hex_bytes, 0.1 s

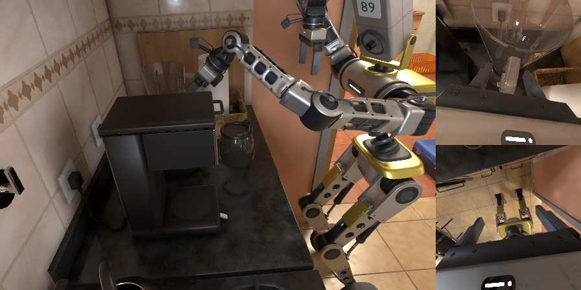R 288 306 953, 0 100 0, -7 0 100, 110. L -106 335 834, -70 70 14, 20 1 98, 66. Camera 610, -2 54 84, 100 4 0

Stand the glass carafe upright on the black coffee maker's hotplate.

80080080080080080000080880879D800800800666
